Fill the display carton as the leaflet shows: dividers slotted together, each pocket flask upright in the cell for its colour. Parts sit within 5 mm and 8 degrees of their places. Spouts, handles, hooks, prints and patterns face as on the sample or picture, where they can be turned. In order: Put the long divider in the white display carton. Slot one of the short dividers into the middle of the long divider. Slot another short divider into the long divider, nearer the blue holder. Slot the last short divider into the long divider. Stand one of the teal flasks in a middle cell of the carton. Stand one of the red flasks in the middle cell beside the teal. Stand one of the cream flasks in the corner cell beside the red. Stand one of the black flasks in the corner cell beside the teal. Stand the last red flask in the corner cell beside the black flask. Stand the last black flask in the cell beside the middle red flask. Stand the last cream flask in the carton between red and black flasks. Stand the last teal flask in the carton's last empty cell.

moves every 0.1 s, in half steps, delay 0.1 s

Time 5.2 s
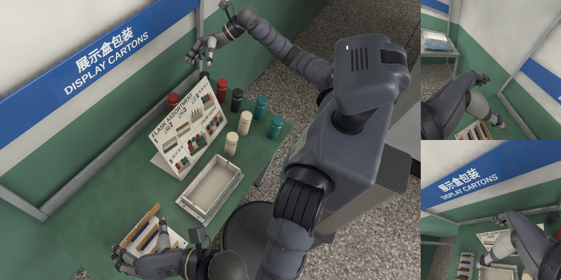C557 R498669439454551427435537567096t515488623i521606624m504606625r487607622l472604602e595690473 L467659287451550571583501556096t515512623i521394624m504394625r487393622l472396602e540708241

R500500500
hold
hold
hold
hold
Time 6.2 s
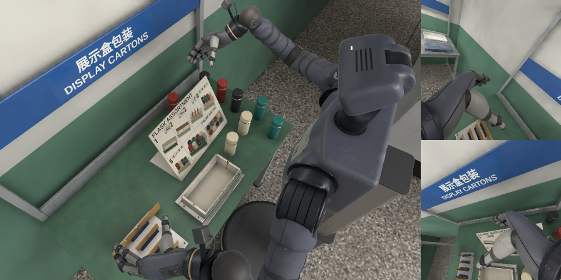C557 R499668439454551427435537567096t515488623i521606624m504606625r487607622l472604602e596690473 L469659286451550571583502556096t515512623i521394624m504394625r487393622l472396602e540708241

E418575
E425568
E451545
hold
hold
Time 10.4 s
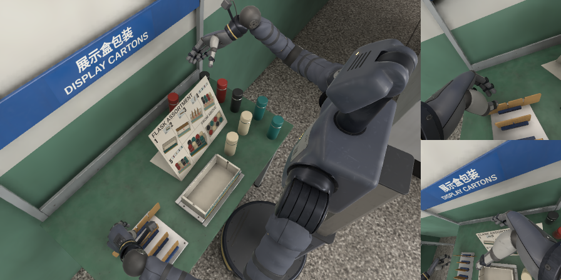C557 R499668439454551427435537567096t515488623i521606624m504606625r487607622l472604602e595690473 L438756313506594534586513450015t515468625i523439625m506438626r490460566l478461560e528713251

L487588525490512503500
L490566520494508502500
L494542512496504501500
L498520504
hold
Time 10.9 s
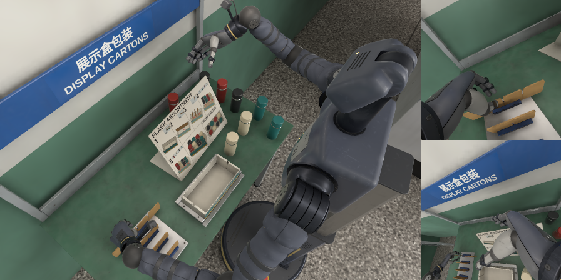C557 R499668439454551427435537567096t515488623i521606624m504606625r487607622l472604602e595690473 L435774318508596527581510442015t515469625i523439625m506438626r490460566l478461560e523718262

hold
hold
L500508500
L500520500
L498532501
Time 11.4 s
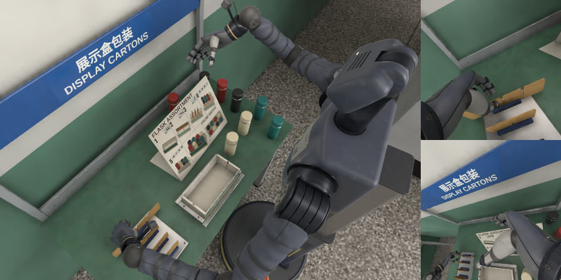C557 R499668439454551427435537567096t515488623i521606624m504606625r487607622l472604602e595690473 L435776318507596527581510442015t515469625i523439625m506438626r490460566l478461560e523719263

L498536501t500494500i500503501m500505500
L500532500i500504501
L500524500t500494500i500505500m500506500
L501514502t500494500i500507500m500506500
Lt500495500i500507500m500506500
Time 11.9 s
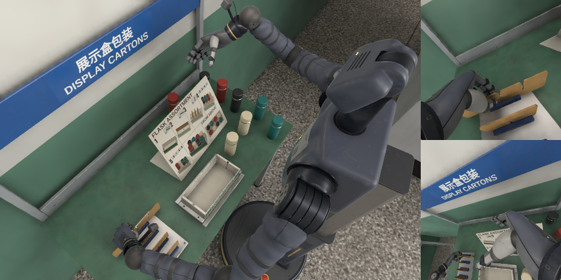C557 R499668439454551427435537567096t515488623i521606624m504606625r487607622l472604602e595690473 L435783318507596527581510442004t515462625i523443626m506444626r490460566l478461560e523721267

Lt500498499i500502499m500501499
Lt501483493i498508496m499508495r500500499l501500499
Lt504467482i496514492m499514490r500500497l501500497
Lt506459474i495520489m498520487
Lt507461476r500500497l501500497
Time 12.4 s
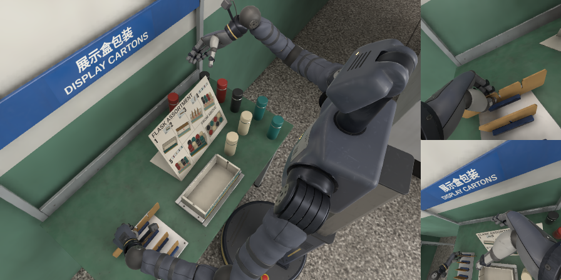C557 R499668439454551427435537567096t515488623i521606624m504606625r487607622l472604602e595690473 L435784318507596527581510442000t514458624i522447625m503447625r490460564l479461558e523721267

L502496499r500500497
L500482497t506462477l500500498
L502464499r500500497l500500498
L511446507
L525436519r500499497l500499498
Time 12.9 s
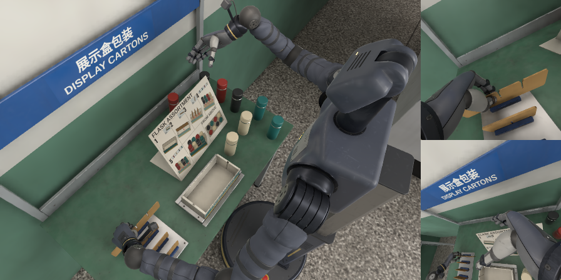C557 R499668439454551427435537567096t515488623i521606624m504606625r487607622l472604602e595690473 L435778318507596527581510442000t516458624i524447625m507447625r490460560l479461554e523720265

L548442536
L572454553
L585466563t505462476r500499499l500499498
L589472565
L591478564
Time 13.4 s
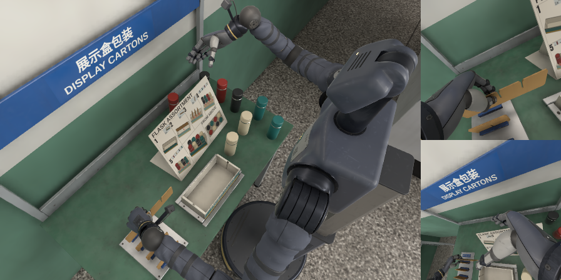C557 R499668439454551427435537567096t515488623i521606624m504606625r487607622l472604602e595690473 L452766330507596526581510442000t516458623i524447625m507447625r490459557l478459552e531719257

L592482563r500499499
L594486561
L595488563
L596492562r499498499e560532532
L597496559e566530535
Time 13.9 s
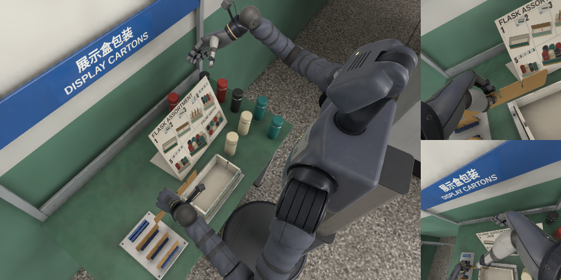C557 R499668439454551427435537567096t515488623i521606624m504606625r487607622l472604602e595690473 L477761347507596527581510442000t516458623i524447625m507447625r490458556l478459551e545726260

L597498556e567526534
L597496556e568524535
L593496554e568520538
L587498549e567514537
L567498537502502499500
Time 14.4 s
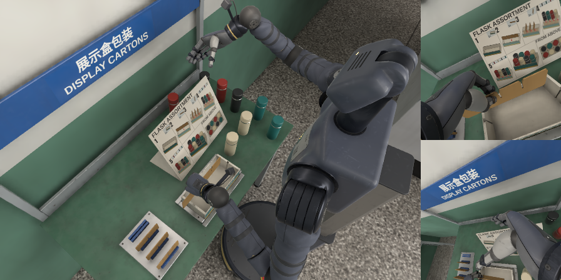C557 R499668439454551427435537567096t515488623i521606624m504606625r487607622l472604602e596690473 L503761362507596527581510442000t516458623i524447625m507447625r489457556l478459551e563733270

L545500525
L520504512
L505510503500500500500
hold
hold
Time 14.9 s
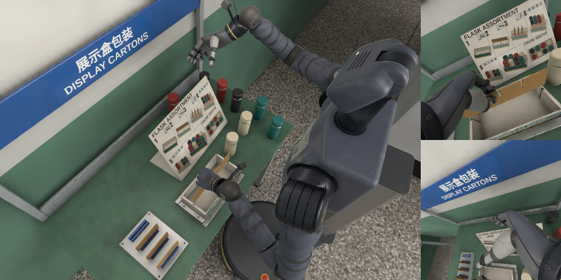C557 R499668439454551427435537567096t515488623i521606624m504606625r487607622l472604602e596690473 L511762367507596527581510442000t516458623i524447625m507447625r489457556l478459551e571734274

hold
L502512499500500503500
L503524500498500504500
L503530500
L500532500
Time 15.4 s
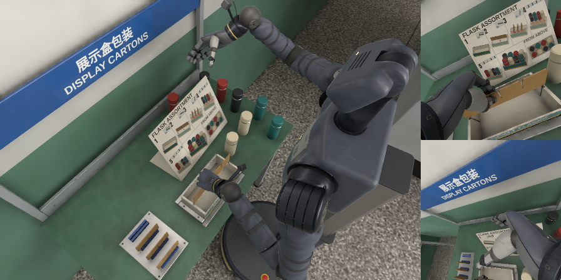C557 R499668439454551427435537567096t515488623i521606624m504606625r487607622l472604602e596690473 L511765367506596526581511442000t516458623i524447625m507447625r489457556l478459551e573733274

L500532500
L500534500
L502544499
L502554499
L500554500
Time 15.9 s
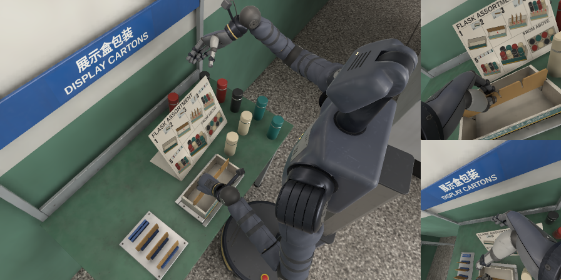C557 R499668439454551427435537567096t515488623i521606624m504606625r487607622l472604602e596690473 L511775367506596526581511442000t516458623i524447625m507447625r489457556l478459551e574733274

L500548500
L500536500
L500524500
L500512500
hold
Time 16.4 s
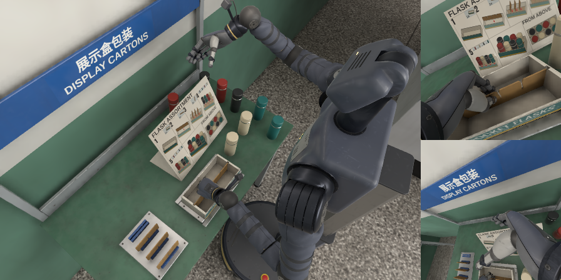C557 R499668439454551427435537567096t515488623i521606624m504606625r487607622l472604602e596690473 L511785367506596527581511442000t516458623i524447625m507447625r489457556l478459551e574733275

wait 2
Lt504471484i496515492m498516491
Lt501489496i498505498m499506497
Lt500501500i500499500m500499500
Lt500502500i500498500m501498500
Lt500503500i500497500m501497500
Lt500503500i500496500m500496500
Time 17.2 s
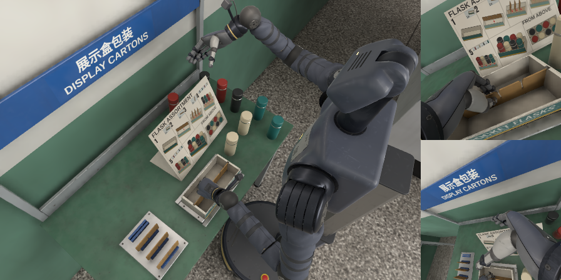C557 R499668439454551427435537567096t515488623i521606624m504606625r487607622l472604602e596690473 L511785367506596527581511442001t516460624i525445625m507445625r489457556l478459551e574733275

Lt499505500i499496500m500496500r500502504l500500503
Lr500501503l500501503
L500496500r500502506l501502506
L500482500m499499500r500500504l501501504
L499466498500500503500t500502500i500498500m499498500r500500504
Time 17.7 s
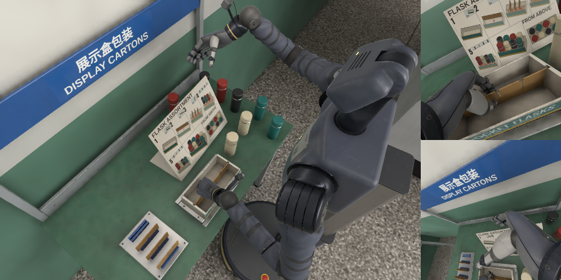C557 R499668439454551427435537567096t515488623i521606624m504606625r487607622l472604602e596690473 L511786367506596526581511442011t515466624i524440625m507440625r490458560l478460554e574733275

L495450494497500502500r500500502l500500502
L489442486494500505500r500500502
L470454465489500509500
L453472443483500511500r500500501l501500501
L437488430480500513500r500501501
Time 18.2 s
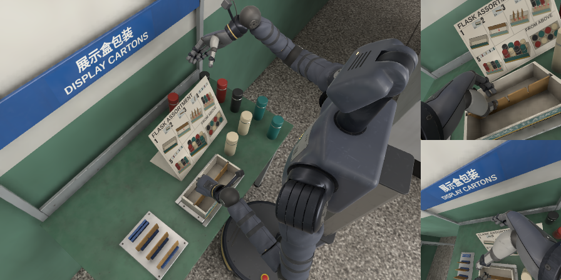C557 R499668439454551427435537567096t515488623i521606624m504606625r487607622l472604602e596690473 L508774363502598522580512442015t515468624i524438625m506438625r490458564l478461558e573733272

L431498422478500517500
L432502419476500518500r500501501l500500501
L433504418474500518500
L432504419474500518500
L433504421475500520500
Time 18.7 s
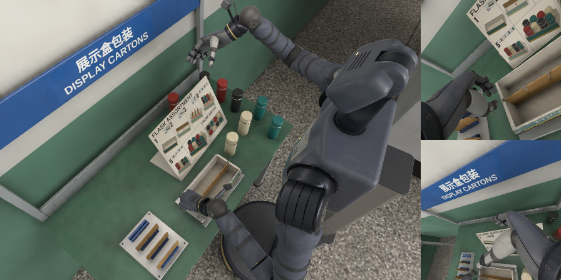C557 R499668439454551427435537567096t515488623i521606624m504606625r487607622l472604602e596690473 L490773341487599501579511439015t515468624i524438625m506438625r490460566l478461560e564729262

L433502421475500520500
L432504419475498517500
L434504422478498514500
L439506428483500514500
L454506445487500510500
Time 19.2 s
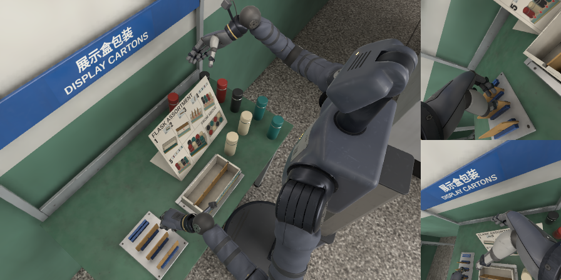C557 R499668439454551427435537567096t515488623i521606624m504606625r487607622l472604602e596690473 L471774319471593479577510437015t515468624i524438625m506438625r490460566l478461560e556724254

L472506464492500506500
L486502483
L496500495
hold
hold
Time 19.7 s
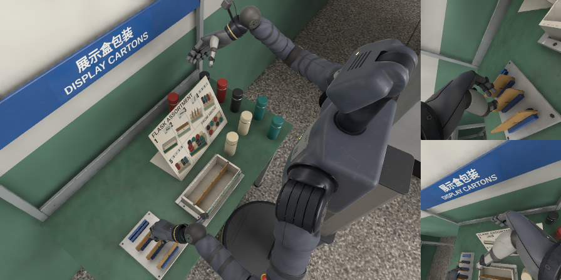C557 R499668439454551427435537567096t515488623i521606624m504606625r487607622l472604602e596690473 L463774310466590473577510437015t515468624i524438625m506438625r490460566l478461560e554721251

L500500500
hold
L500504500
L501512502
L501526502
L500536500e500508510
L500538500t500497500i500504500m500504500
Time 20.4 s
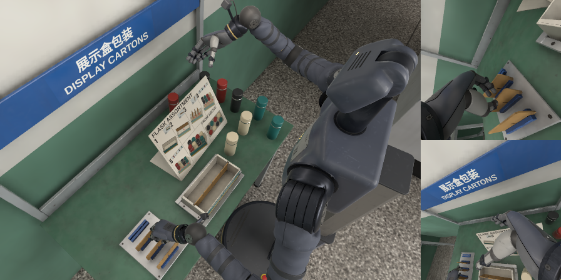C557 R499668439454551427435537567096t515488623i521606624m504606625r487607622l472604602e596690473 L463777310467590473577509437015t515468624i524438625m506438625r490460566l478461560e554722252

L500530500
L500518500i500504500m500504500
L500508500t500498500i500505500m500504500
Lt500498500m500504500
Lt500498501i500505500m500505500
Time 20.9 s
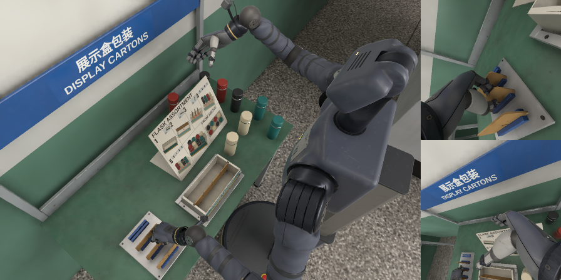C557 R499668439454551427435537567096t515488623i521606624m504606625r487607622l472604602e595690473 L463784310466590473577509437007t515465624i524443625m506443625r490460566l478461560e555724254

Lt500497501i500505500m500505500
Lt500496500
Lt500492497i499504498m500503498
Lt503476489i496511494m499510493r500500498l501500498
L502492499t505463479i494518490m498517489r500500497
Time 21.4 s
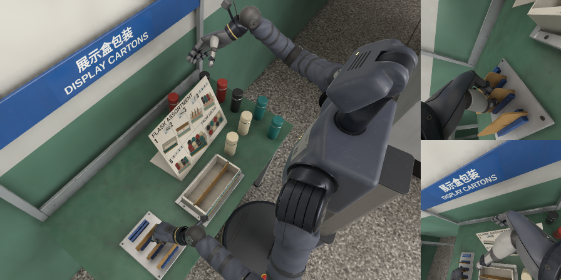C557 R499668439454551427435537567096t515488623i521606624m504606625r487607622l472604602e595690473 L463784310466590473577510437000t515463625i524448626m506448625r490460566l478461560e555724254

L500476500t506461476i494520489m498518488l501500497
L502458503500504500500m498519488r500500497
L508444507500512500500r500500497l501500498
L521444517500520500500t506462477l501500498
L533454530500530500500r500500497l500500498
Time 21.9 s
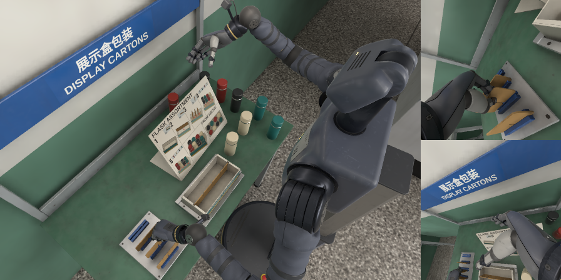C557 R499668439454551427435537567096t515488623i521606624m504606625r487607622l472604602e595690473 L464776311465590474574510434000t515460623i525449625m506448624r490460562l479461556e553720250

L544466540499534498500
L546474543500536500500r500499497l500500498
L545482541500536500500
L543484542502536499500r500499498l500499498
L542486541502536499500
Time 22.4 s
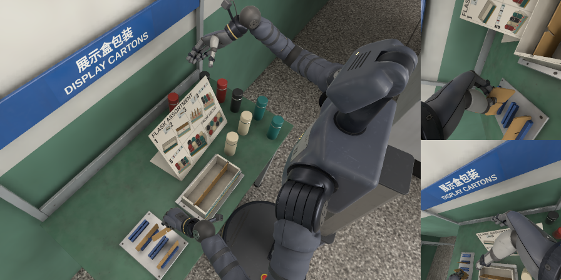C557 R499668439454551427435537567096t515488623i521606624m504606625r487607622l472604602e595690473 L474767321459590486550509414000t515460623i525449625m506448624r490459558l479460553e548710241

L541488539500536500500
L540488538500536500500r500499499l500499499
L540490538502534499500
L541492539502534499500
L539492540500536500500
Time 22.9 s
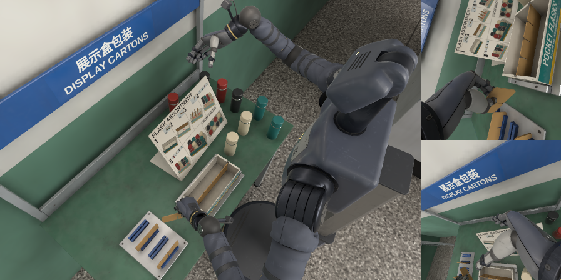C557 R499668439454551427435537567096t515488623i521606624m504606625r487607622l472604602e595690473 L486764333456590500520509402000t515460623i525449625m506448624r490458556l478459551e538702237

L538494539499536498500
L540496538500536497500
L540496538502536499500
L539498540502536499500
L540498542500536500500
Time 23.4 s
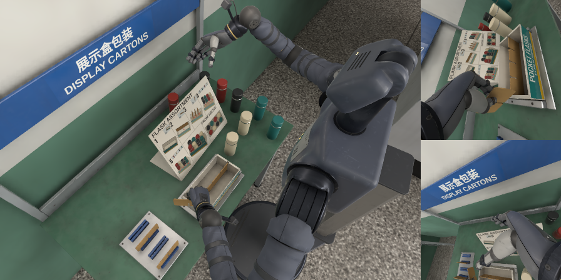C557 R499668439454551427435537567096t515488623i521606624m504606625r487607622l472604602e595690473 L496762344459590514486509401000t515460623i525449625m506448624r490458556l478459551e526697239

L542500544500536500500
L543500545502536499500
L544500547502536499500
L547500550500534500500
L550500555499532498500
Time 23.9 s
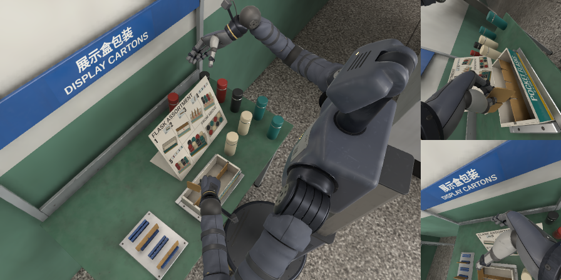C557 R499668439454551427435537567096t515488623i521606624m504606625r487607622l472604602e595690473 L508762356466590527455509411000t515460623i525449625m506448624r490458556l478459551e517699247

L545498548499528498500
L534498537500520500500
L520502522502510499500
L509506508
L501506502
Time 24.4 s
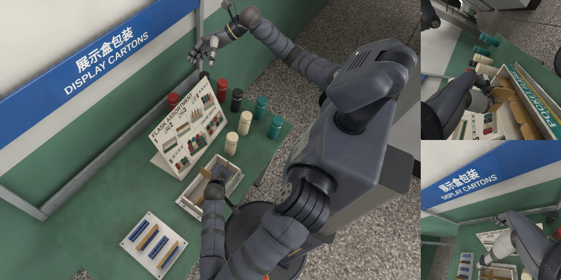C557 R499669439454551427435537567096t515488623i521606624m504606625r487607622l472604602e595690473 L518762368473590533437509423000t515460623i525449625m506448624r490458556l478459551e512706257

L500504500500500500500
hold
hold
L500512500
L502524499
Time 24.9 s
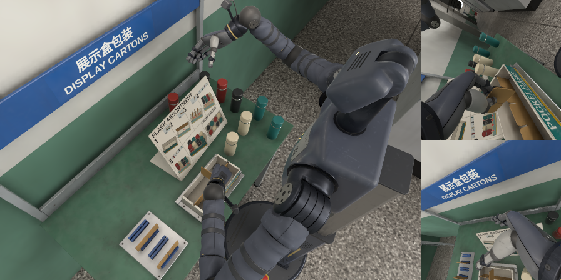C557 R499668439454551427435537567096t515488623i521606624m504606625r487607622l472604602e595690473 L519763368473590533437509423000t515460623i525449625m506448624r490458556l478459551e512706257

L502530499
L500530500
L500536500
L502544499
L502554499
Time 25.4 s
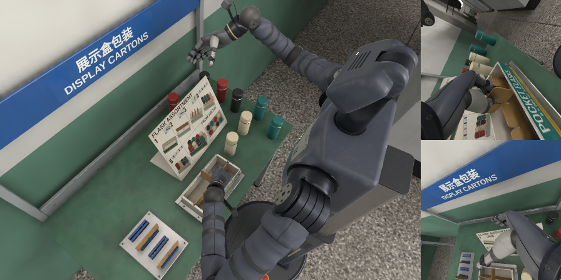C557 R499668439454551427435537567096t515488623i521606624m504606625r487607622l472604602e595690473 L519772368473590534437510423000t515460623i525449625m506448624r490458556l478459551e514709259

L500560500
L499554498i493521489r499499500
L499542498
L500532500
L500526500
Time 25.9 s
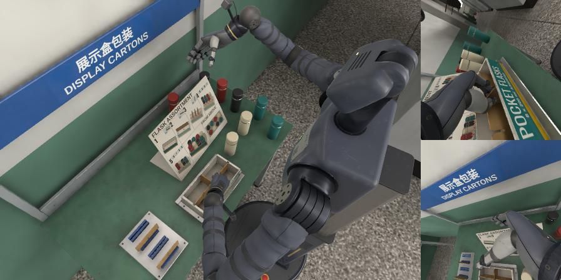C557 R499668439454551427435537567096t515488623i521606624m504606625r487607622l472604602e595690473 L519784368473590534437510423000t515460623i524449625m506448624r490457556l478459551e515712261

L499516498
L500512497497500500500
hold
L500512497
hold
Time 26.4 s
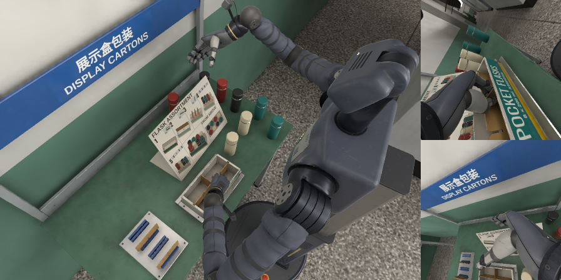C557 R499668439454551427435537567096t515488623i521606624m504606625r487607622l472604602e596690473 L519786368473590534437510423000t515460623i524449625m506448624r489457556l478459551e515713262

hold
L500506497
L500502497t505471485i495516492m498514492
Lt501489497i498506498m499505498
Lt500501500i500499500m499499500
Lt499502500i500498500m499498500
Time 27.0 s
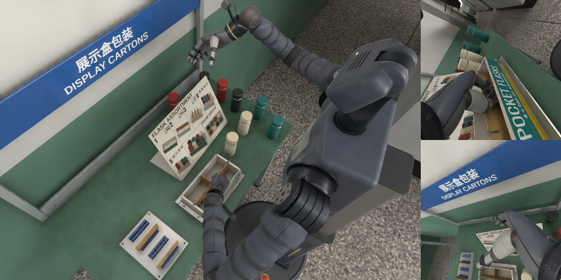C557 R499669439454551427435537567096t515488623i521606624m504606625r487607622l472604602e595690473 L519785368473590533437509423000t515461624i524448625m507448625r489457556l478459551e515713262

Lt500502499i500497499m500497499
Lt500503500i500496500m500496500
Lt500505500i500493500m500494500r500501502l500501501
Lt500503501i500495501r500502506l501502505
L500496500r500501504l501501504
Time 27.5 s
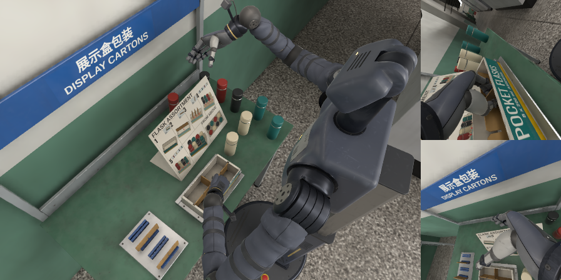C557 R499668439454551427435537567096t515488623i521606624m504606625r487607622l472604602e595690473 L519786368473591533437509423010t515466624i524441625m506442624r490458557l478459552e515713262

L500482500i499499500m500499501
L499468498t500501500i499499500m500498501r500500502l500500502
L496452495500494500500
L493446491500488500500i500499500
L483454475500478500500r500500502l501500502
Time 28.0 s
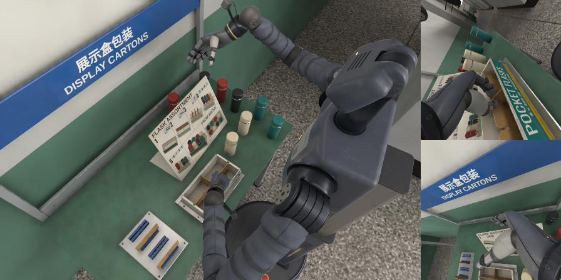C557 R499668439454551427435537567096t515488623i521606624m504606625r487607622l472604602e595690473 L518778367472590532439509421014t515468624i523439626m506438625r490459562l478461557e515711260

L472470458500468500500
L468486449500464500500r500500502
L467494447500464500500l500500501
L466498450501464502500r500501501
L466500450501464502500r500501501e558500464
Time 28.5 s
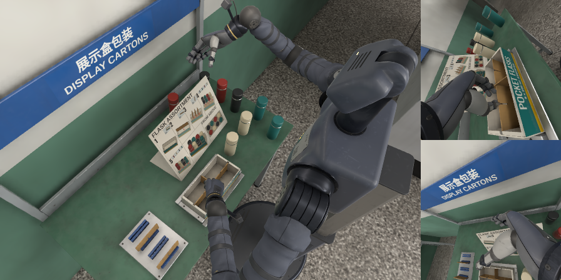C557 R499668439454551427435537567096t515488623i521606624m504606625r487607622l472604602e595690473 L510772355464591523465509407014t515468624i524439625m506438625r490459565l478461559e524707248

L467502452498464501500e561504470
L469502453498464501500e561506478
L467502455500464500500
L467504455500464500500
L467504455498464501500
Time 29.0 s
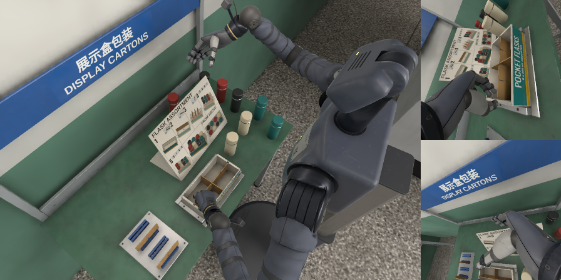C557 R499668439454551427435537567096t515488623i521606624m504606625r487607622l472604602e595690473 L501772342459591510498510400014t515468624i524439625m506438625r490460566l478461559e539707240

L470504455498464501500
L470502455500464503500
L469502453500464503500
L469502453498464501500
L467502455500464500500
